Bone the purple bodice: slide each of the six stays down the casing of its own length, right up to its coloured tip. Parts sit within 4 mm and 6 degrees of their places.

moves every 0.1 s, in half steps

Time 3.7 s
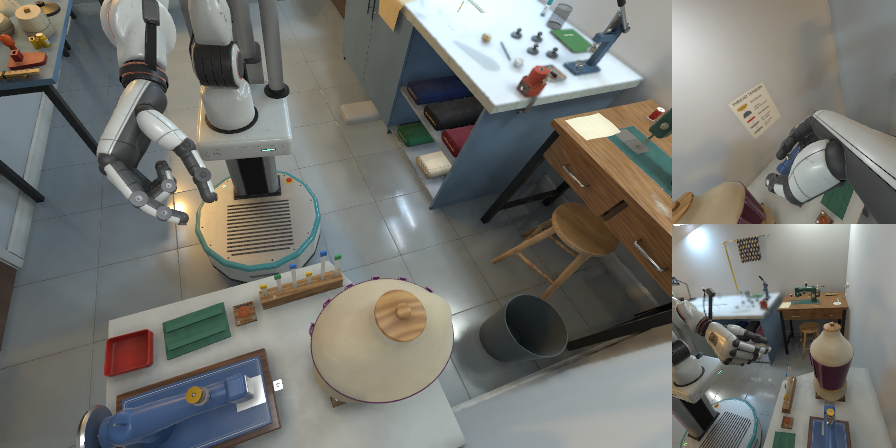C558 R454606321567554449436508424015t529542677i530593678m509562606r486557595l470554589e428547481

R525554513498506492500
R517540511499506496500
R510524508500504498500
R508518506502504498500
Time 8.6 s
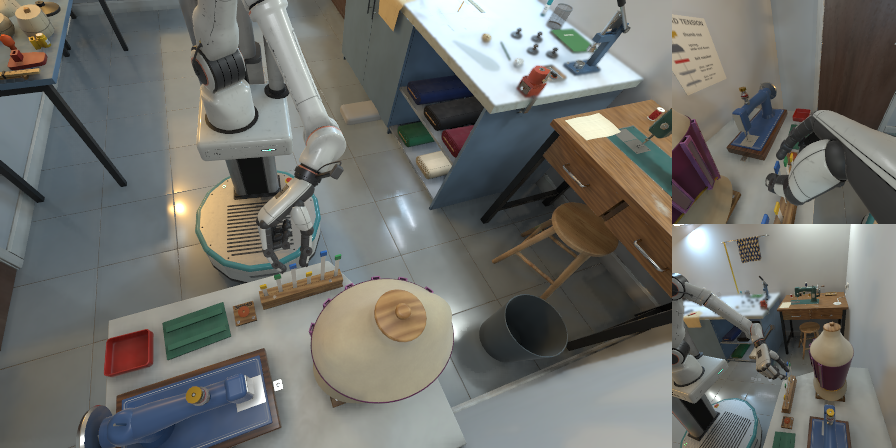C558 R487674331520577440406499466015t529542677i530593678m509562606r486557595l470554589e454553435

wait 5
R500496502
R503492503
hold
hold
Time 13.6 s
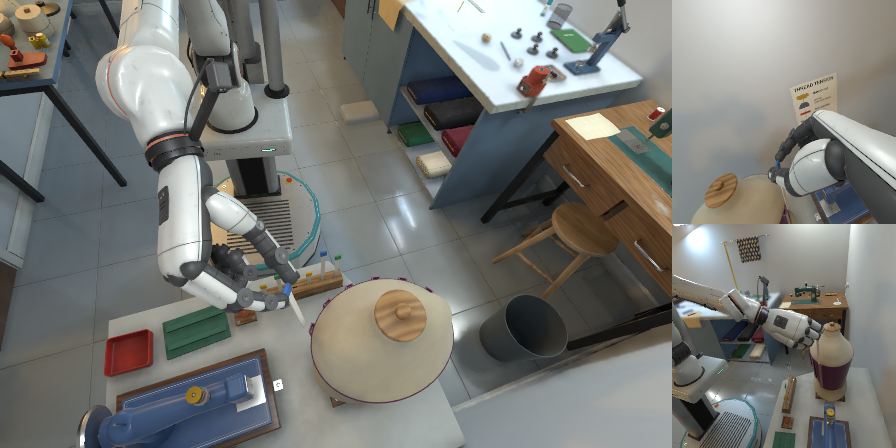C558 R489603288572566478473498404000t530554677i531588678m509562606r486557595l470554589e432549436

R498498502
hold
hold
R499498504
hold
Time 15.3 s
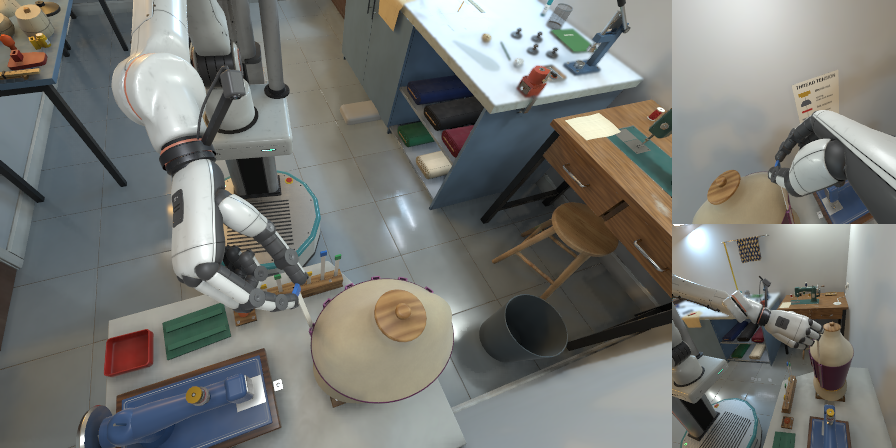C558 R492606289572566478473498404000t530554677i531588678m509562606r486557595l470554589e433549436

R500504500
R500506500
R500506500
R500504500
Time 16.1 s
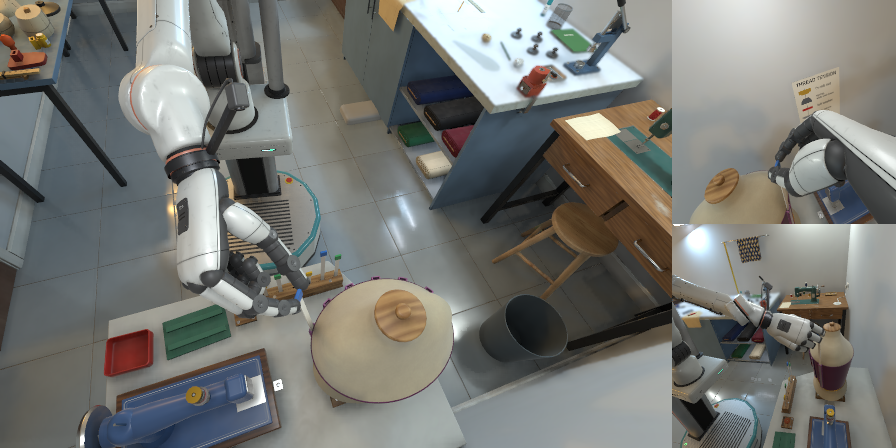C558 R493608288572566478473498404000t530554677i531588678m509562606r486557595l470554589e433549435

hold
hold
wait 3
R499510504498498500500
R501522506496496499500
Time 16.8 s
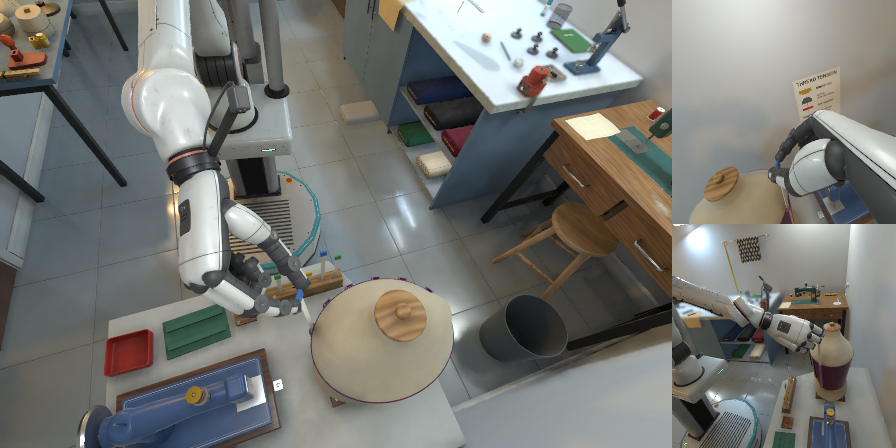C558 R493610288572566478473498404000t530554677i531588678m509562606r486557595l470554589e433549435

R502530508496494499500
R502532508496494499500
R503550505496496499500
R507572503
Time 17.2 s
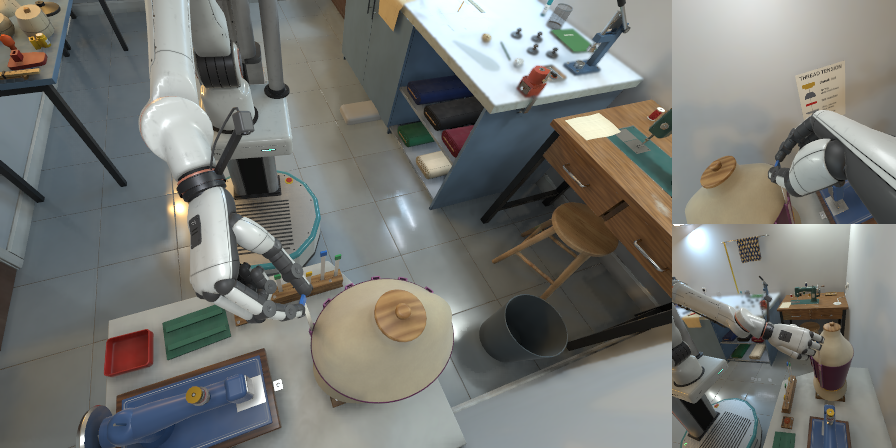C558 R494620289573565479477494403000t530554677i531588678m509562606r486557595l470554589e434550433

R511590502
R511594502
R508594500
R508586500
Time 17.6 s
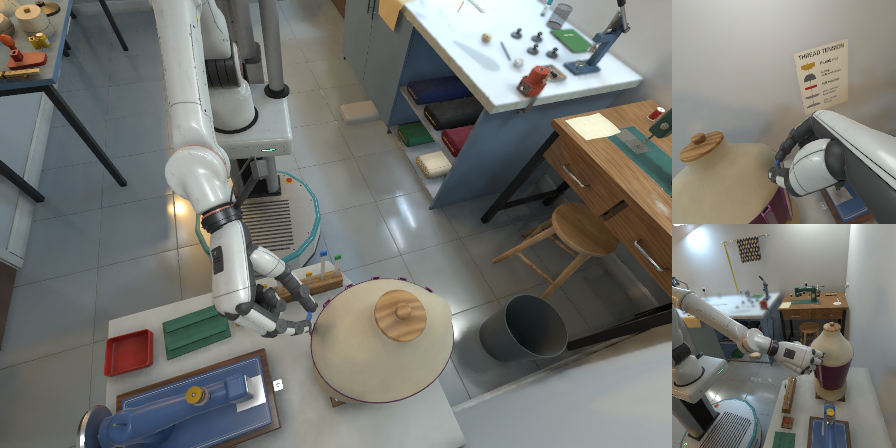C558 R497641289573565479477495403000t530554677i531588678m509562606r486557595l470554589e436553425

R504566501
R498542502
R497518503
R498504502
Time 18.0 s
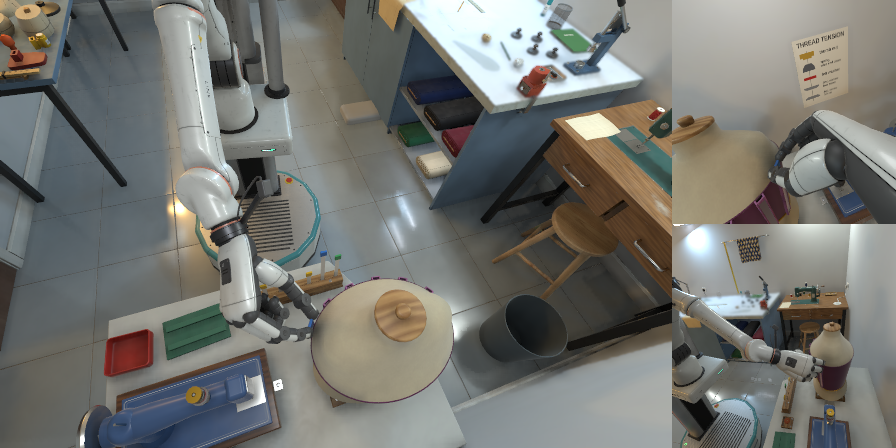C558 R497649289573565479477495403000t531554677i531588678m509562606r486557595l470554589e437556420

R498500502
hold
Rt503495500i500503500
Rt506497499
Rt508497499i500503500
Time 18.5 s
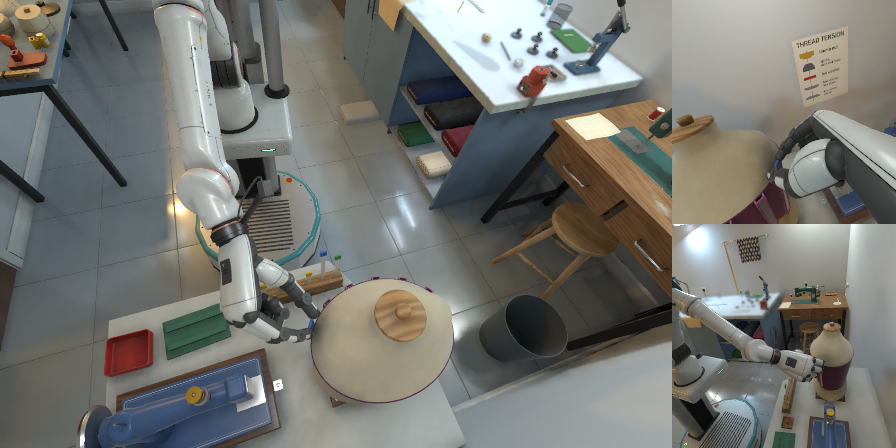C558 R497649289573565479477495403004t534551677i531590678m509562606r486557595l470554589e437556420

Rt502495499i500503500
Rt496493501
Rt493492501i499501500
Rt494495501
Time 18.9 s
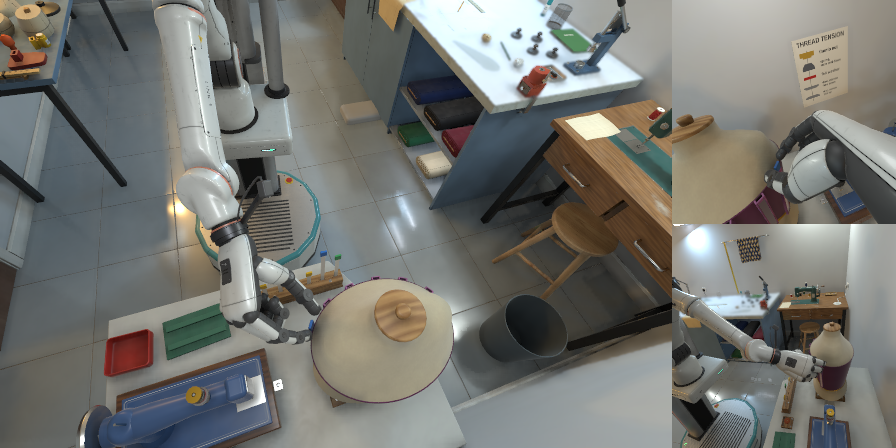C558 R497649289573565479477495403012t533545677i531593678m509562606r486557595l470554589e437556420

hold
hold
hold
R480482511500500502500
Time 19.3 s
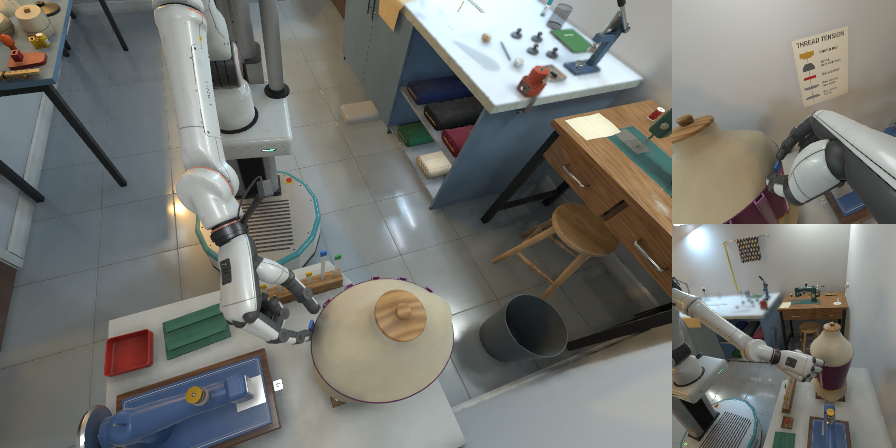C558 R497649290573565479477495403014t530542677i530593678m509562606r486557595l470554589e437556420

R466466520501500504500
R472462531503504512500
R490476537507506521500
R508484543502508528500
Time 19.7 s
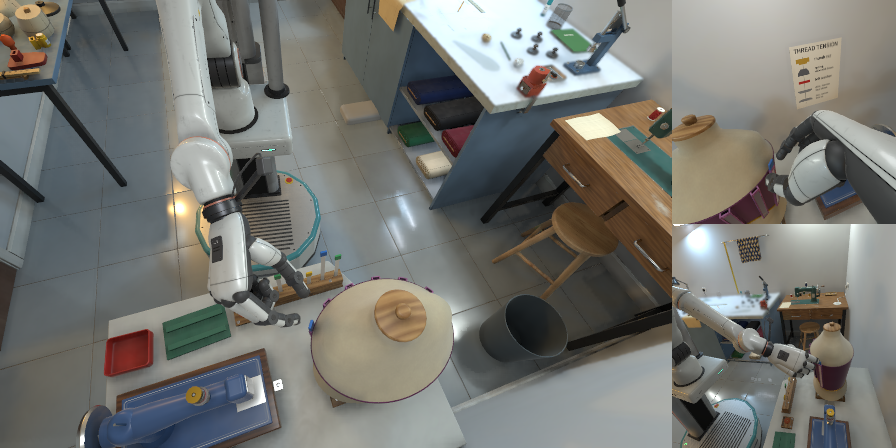C558 R492644295567571479475495403014t530542677i530593678m509562606r486557595l470554589e435551429

R517490545495510532500
R515498540492506527500
R510500524494500518500
R506504515494498512500
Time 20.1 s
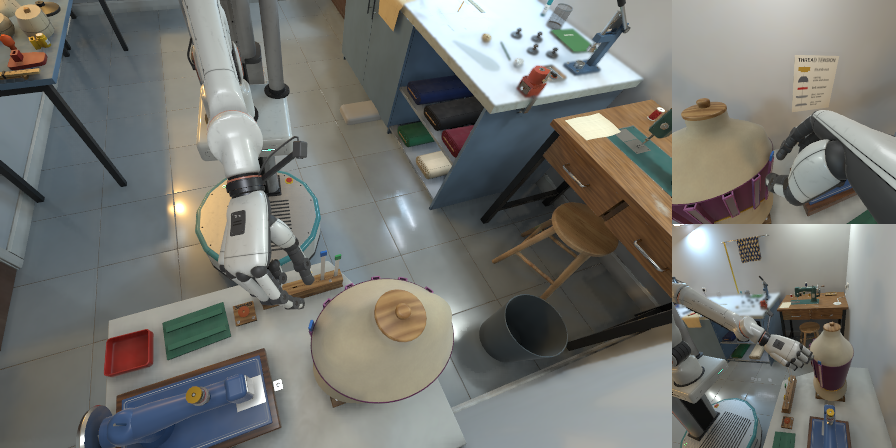C558 R494643302551582473473485405014t530542677i530593678m509562606r486557594l470554589e436549438

R503504514494496510500
R504502516494496508500
R503500514492496508500
R503500514492496508500
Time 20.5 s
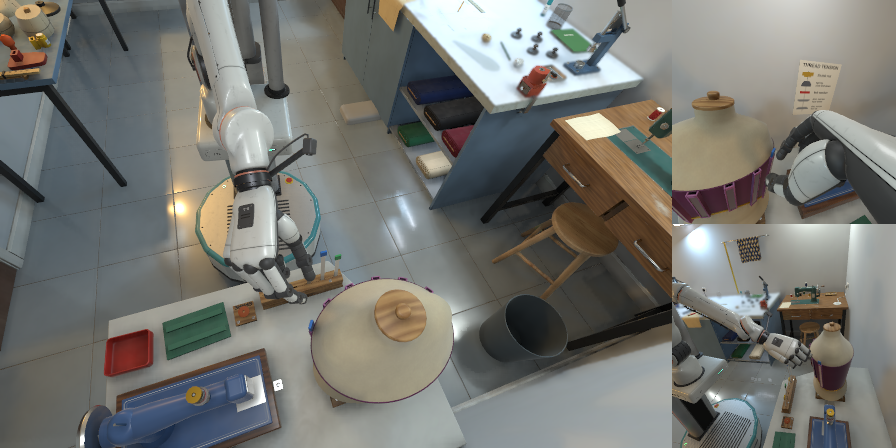C558 R494643304546584470476480405014t530542677i530593678m509562606r486557594l470554589e437548440

R507504521487492515500
R509504531481488523500
R512504534480482527500
R511504532481480525500
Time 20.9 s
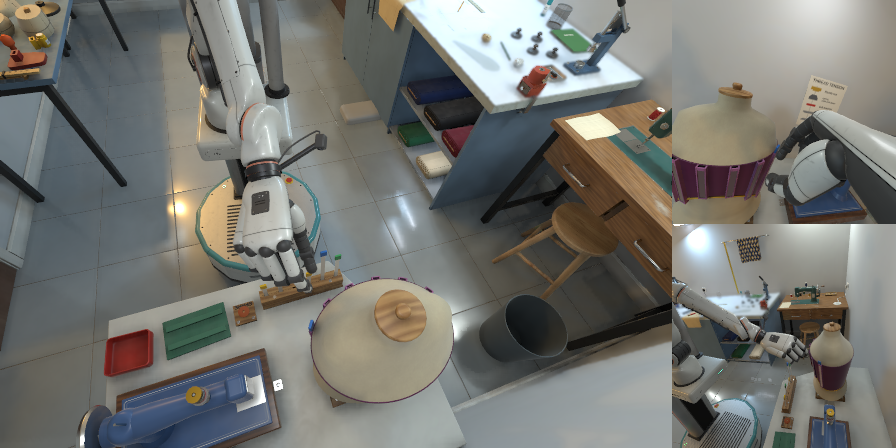C558 R496645310534586462491463407014t530542677i530593678m509562606r486557594l470554589e436547443

R509506531481478525500
R507508531481476523500
R507508529483474522500
R506508527483474522500
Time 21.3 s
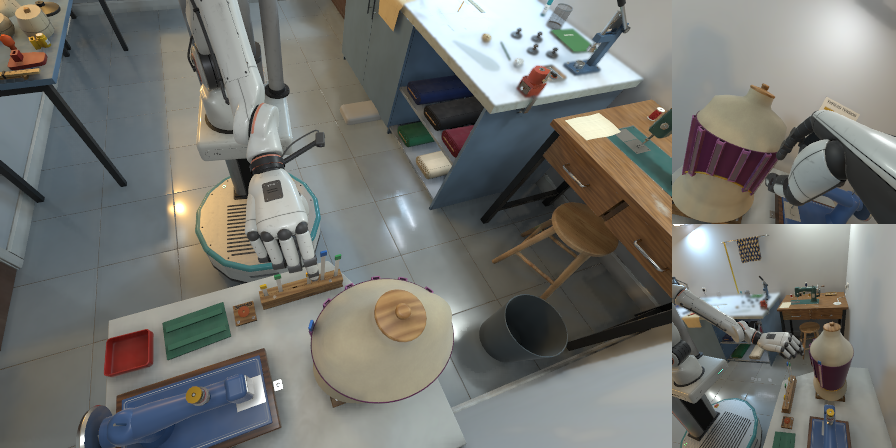C558 R498647316526586455516451414014t530542677i530593678m509562606r486557594l470554589e436546446

R504508526485474522500
R504510526484474520500
R504510526484472520500
R504510526486472522500
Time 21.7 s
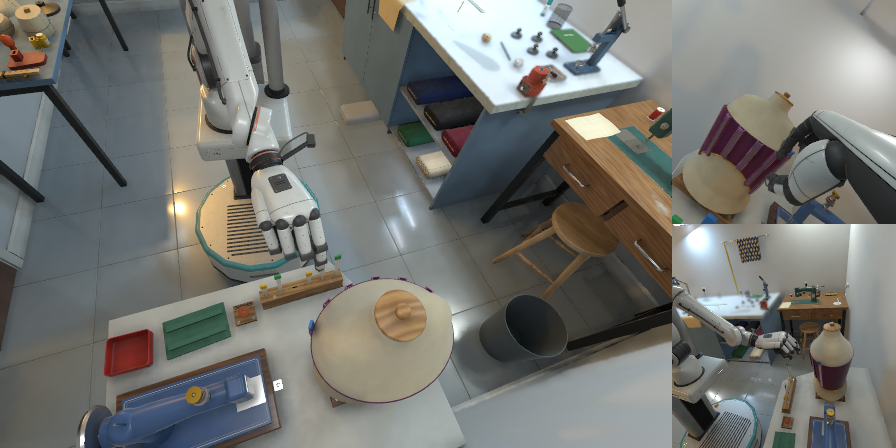C558 R499649321522584450538445425014t530542677i530593678m509562606r486557594l470554589e435546448

R503508524486472522500
R501510524486470522500
R501510524488470519500
R501510522488470519500
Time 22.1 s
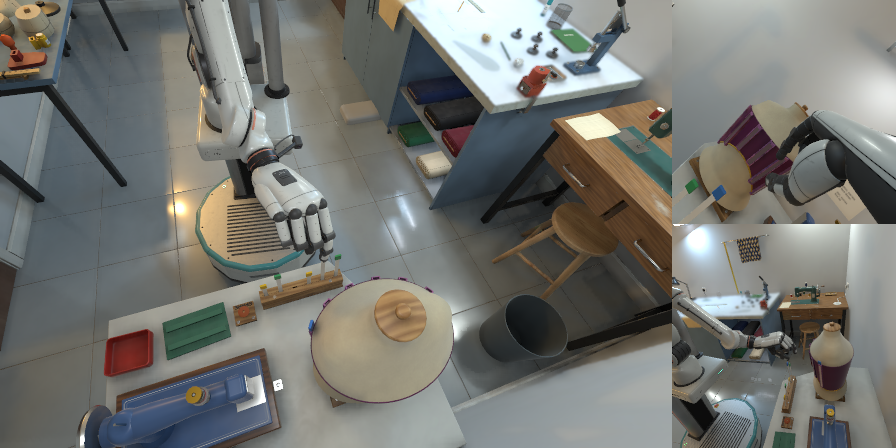C558 R499651326520582446561446442014t530542677i530593678m509562606r486557594l470554589e434546448

R501510522488470521500
R501508522488470521500
R501508520488470521500
R501510520488470521500
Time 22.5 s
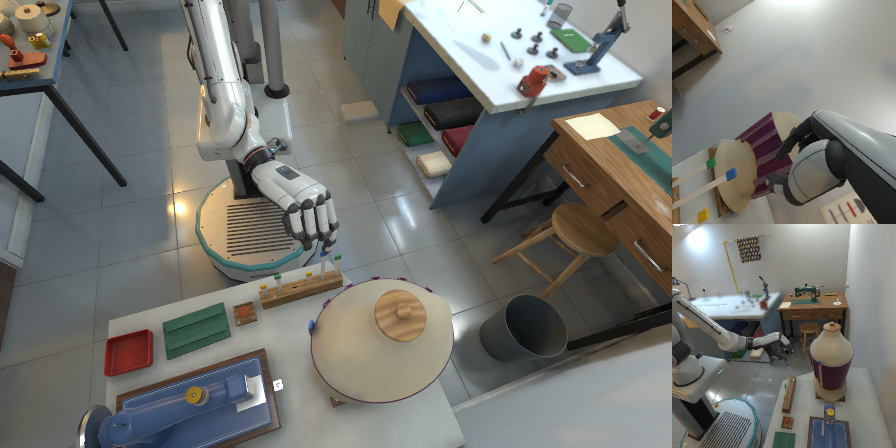C558 R500653330520579442580453463014t530542677i530593678m509562606r486557594l470554589e433546448

R500510518490470521500
R500508518490470521500
R500508518488470521500
R500508518488470521500
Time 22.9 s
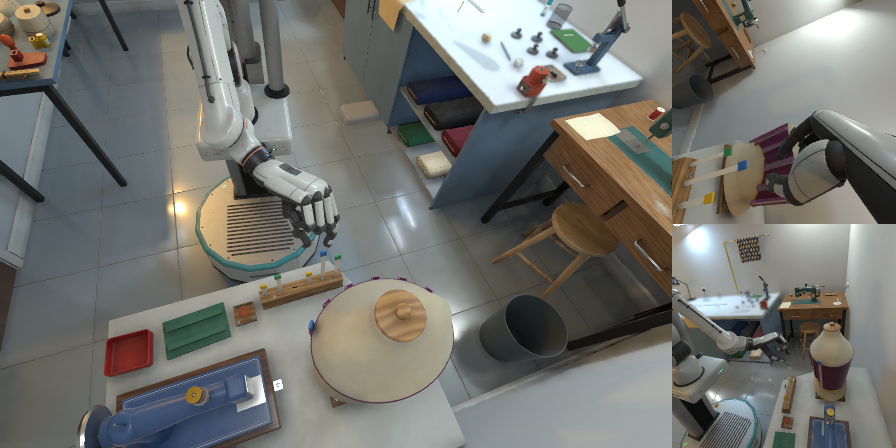C558 R501655335521577439594467490014t530542677i530593678m509562606r486557594l470554589e432546448

R500508518490470521500
R500508518490470521500
R500508516488470521500
R500508516488470521500
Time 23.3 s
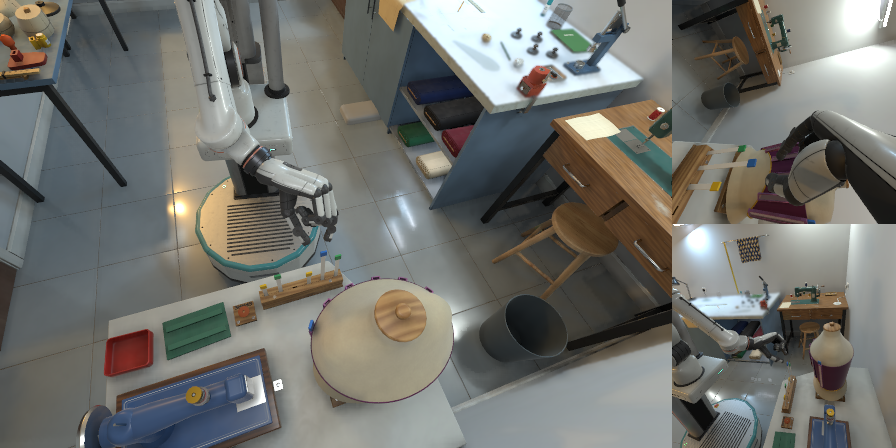C558 R501657339523575437597482514014t530542677i530593678m509562606r486557594l470554589e432546447

R500508516490472521500
R502508516490472521500
R501506514491476516500
R500504510494482512500
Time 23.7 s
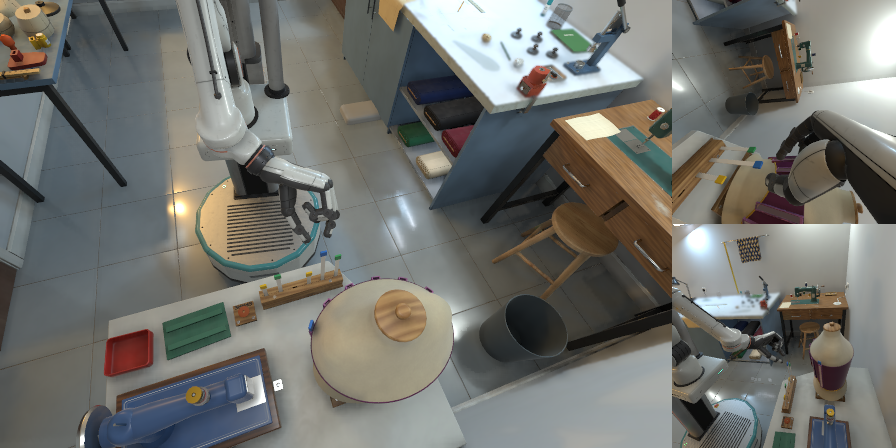C558 R501659341525573436595496532014t530542677i530593678m509562606r486557594l470554589e433546447

R499500504497492507500
R498500502
hold
hold
R498498500
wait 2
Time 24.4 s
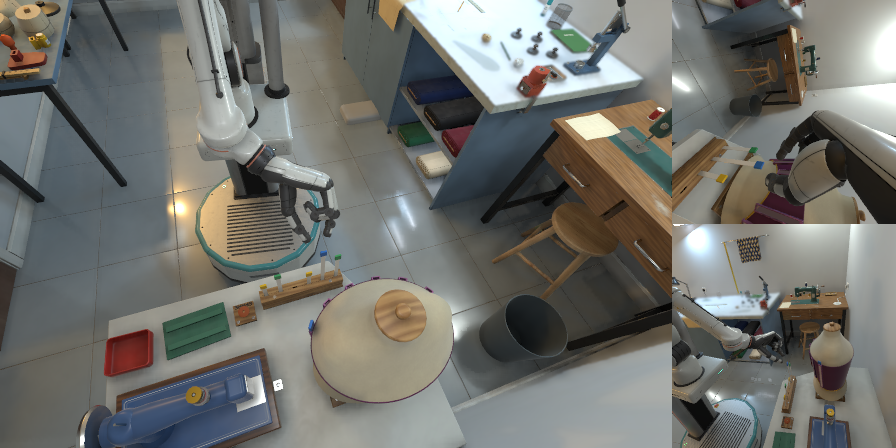C558 R501659342525573436593499536014t530542677i530593678m509562606r486557594l470554589e433546446

R504518501
R510536500
R512546491
R512540483
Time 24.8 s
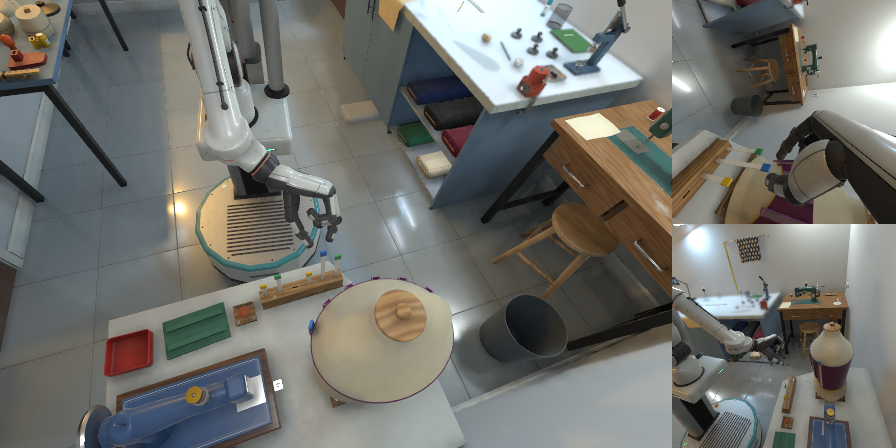C558 R503664341524573437594499535014t530542677i530593678m509562606r486557594l470554589e435547441

R512534481
R508524482
R502510489
hold
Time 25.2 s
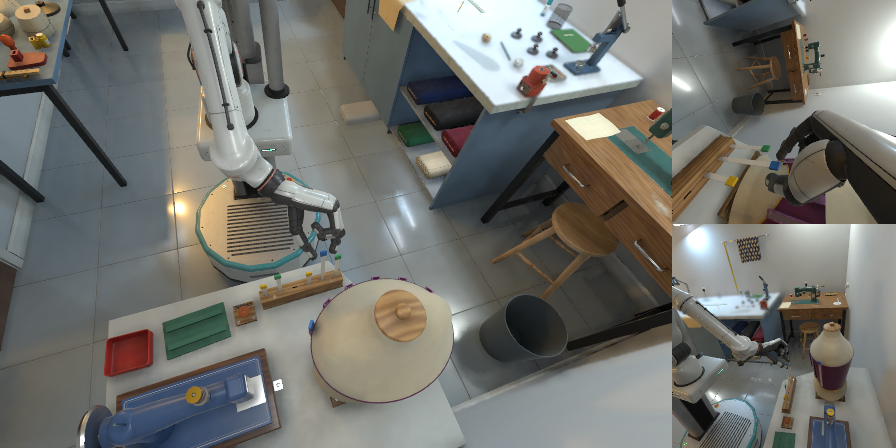C558 R506672337525573437593499536014t530542677i530593678m509562606r486557594l470554589e437550434

R498498500500500500500
hold
hold
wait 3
R498498502t498505501i501495500
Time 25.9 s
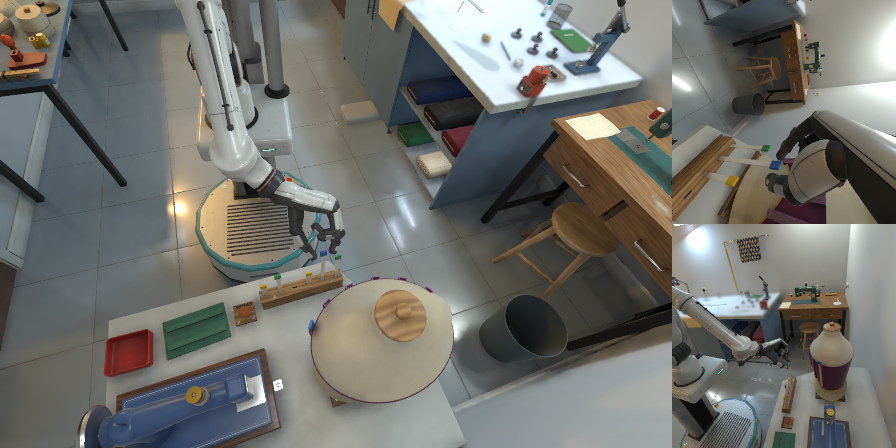C558 R506672337524573437593499536014t530542677i530593678m509562606r486557594l470554589e437550434

hold
Rt499506500i501495499
Rt501508499i500494498
Rt501506499i500494498
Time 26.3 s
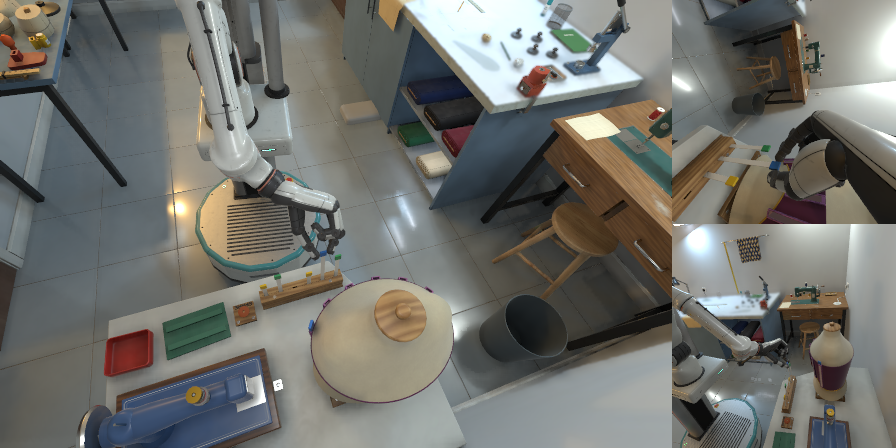C558 R506672337524573437593499536004t529549678i531586677m509562606r486557594l470554589e437550434

Ri500496499
Rt501507499
Rt502510498i499497500
Rt502512497
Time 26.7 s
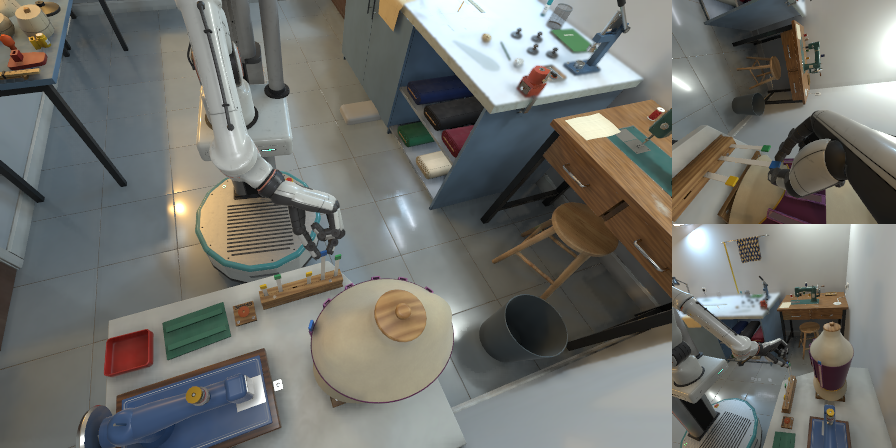C558 R506672337525573437593499536001t529552678i531586678m509562606r486557594l470554589e437550434

Rt502510497
Rt502507498
Rt501505498
R498494500
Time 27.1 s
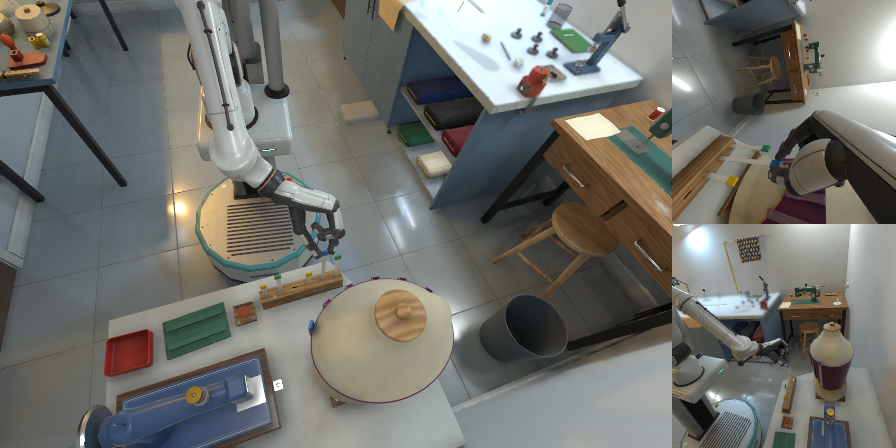C558 R506672337525573437593499536000t530554677i531588678m509562606r486557594l470554589e437550434

R498472502
R500446502
R507424503496504501500
R515420503490510502500
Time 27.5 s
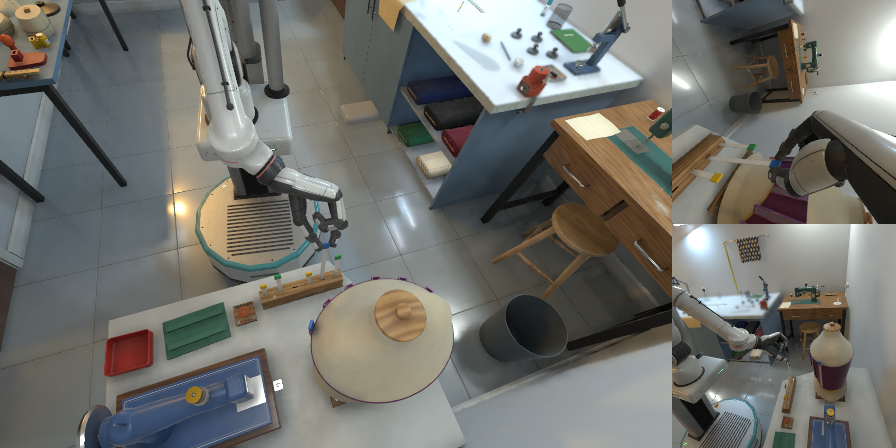C558 R507660337523572435594501534000t530553677i531588678m509562606r486557594l470554589e435548441

R531426503483518506500
R544442502479524509500
R551450501478528511500
R551456501480528511500
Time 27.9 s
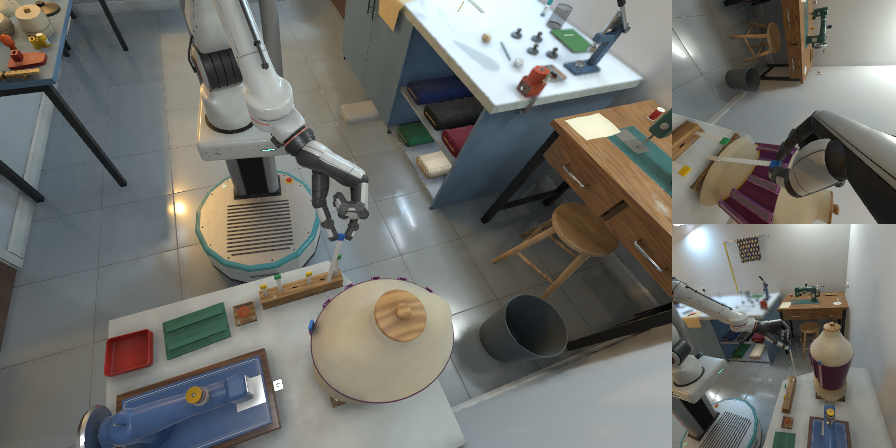C558 R515647336505563422598511515000t530553677i531588678m509562606r486557594l470554589e434545452

R540468503486520509500
R529474502492514508500
R522476497493510506500
R520478499495510505500
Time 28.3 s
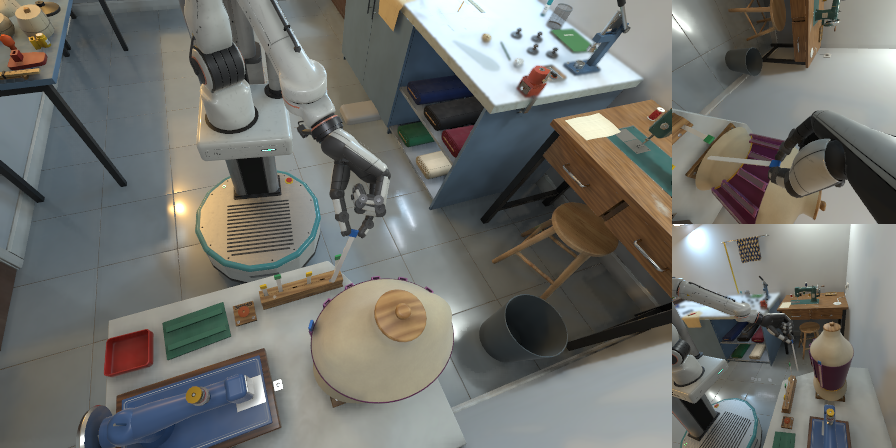C558 R521642335492557418598518503000t530554677i531588678m509562606r486557594l470554589e435545453

R519482502497510505500
R526474498497514507500
R543458492498522511500
R560446492501530512500
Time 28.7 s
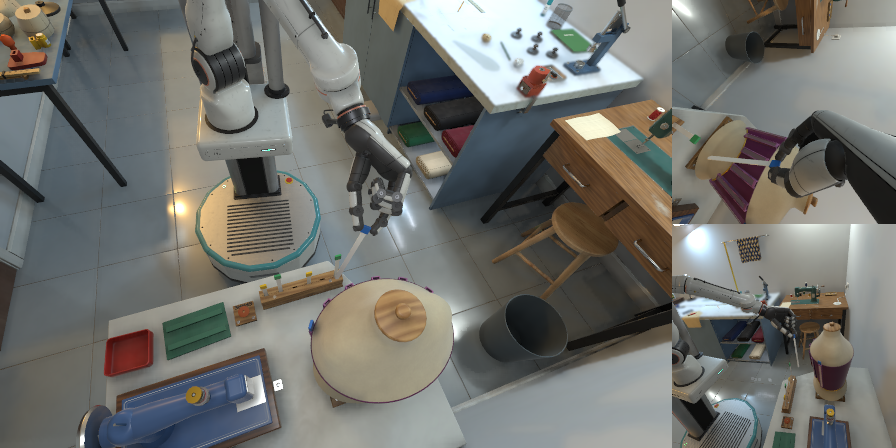C558 R528635334477555420596524489000t530554677i531588678m509562606r486557594l470554589e440546451

R566442493504534509500
R566438491507536505500
R559440491508532498500
R557438491507530494500
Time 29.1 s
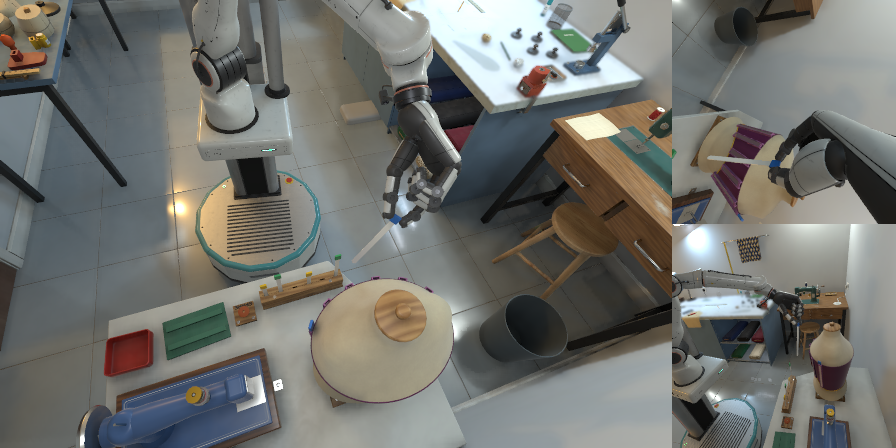C558 R541623333456559432590528466000t530554677i531588678m509562606r486557594l470554589e454551444

R555434489506528490500
R557430491503526485500
R561422488493524479500
R562418484486522476500
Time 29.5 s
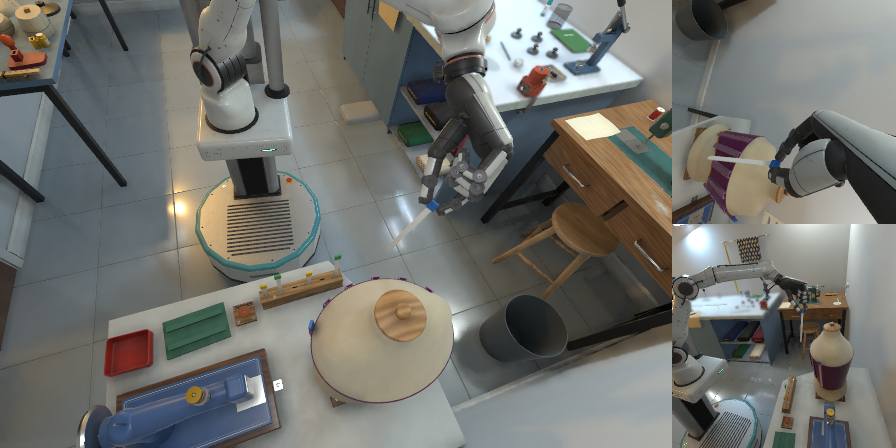C558 R553610331451564441585519451000t530554677i531588678m509562606r486557594l470554589e467557438

R551430474482518475500
R537448465483514479500
R513480458489506488500
R496502458
